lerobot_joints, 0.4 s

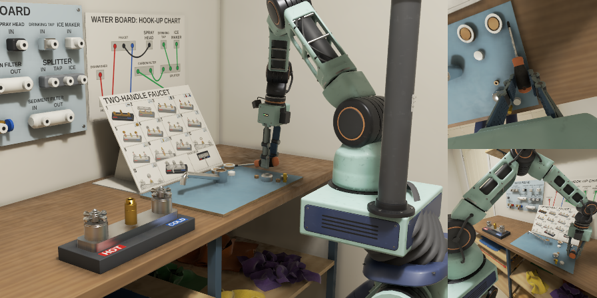R joints 16 42 -34 93 33 51 -62, 464 -340 50, 8 0 -100, -2 -100 0, 31. Torso joints 270. Base. Camera -403 1182 467, 55 -81 -21, -82 -57 1
{"j1.pos": 16.1, "j2.pos": 41.9, "j3.pos": -33.7, "j4.pos": 93.2, "j5.pos": 32.9, "j6.pos": 51.2, "j7.pos": -61.9, "grip.pos": 23, "t1.pos": 270.1, "forward.pos": 0.0, "left.pos": 0.0, "turn_left.pos": 0.0}

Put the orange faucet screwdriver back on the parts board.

{"j1.pos": 14.8, "j2.pos": 45.8, "j3.pos": -34.6, "j4.pos": 89.6, "j5.pos": 30.0, "j6.pos": 54.3, "j7.pos": -58.5, "grip.pos": 0, "t1.pos": 270.2, "forward.pos": -0.2, "left.pos": -0.1, "turn_left.pos": 0.0}
